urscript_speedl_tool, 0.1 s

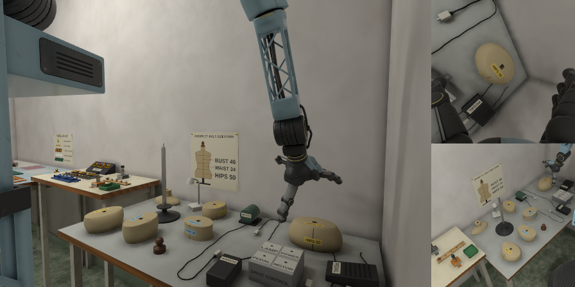R 315 239 763, 36 85 39, 80 -50 33, 152, tips 0 -119 156, 30 119 160, 0 119 160, -30 119 160. Camera 415, 0 6 100, 100 0 0

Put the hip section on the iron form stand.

speedl(in_tool([-0.001, 0.025, 0.033, -0.10, 0.11, 0.63]), a=5)
rq_move(0)
set_thumb([0.000, 0.000, 0.000])
set_index([0.000, 0.000, 0.000])
set_middle([0.000, 0.000, 0.000])
set_ring([0.000, 0.000, 0.000])
